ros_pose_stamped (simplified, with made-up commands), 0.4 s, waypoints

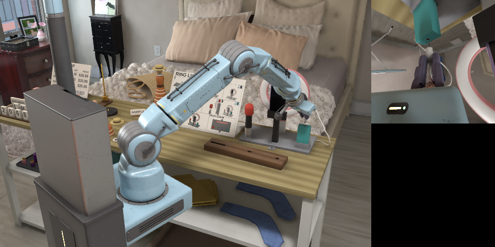R 784 -140 160, 56 -11 -82, 19 98 0, 12. Base. Camera -589 -909 827, 62 66 -42, 72 -69 -2
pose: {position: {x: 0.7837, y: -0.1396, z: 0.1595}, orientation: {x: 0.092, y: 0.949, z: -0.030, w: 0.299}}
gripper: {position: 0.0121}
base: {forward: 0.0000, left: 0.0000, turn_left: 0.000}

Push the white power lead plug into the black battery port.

pose: {position: {x: 0.7837, y: -0.1409, z: 0.1387}, orientation: {x: 0.092, y: 0.949, z: -0.030, w: 0.298}}
gripper: {position: 0.0000}
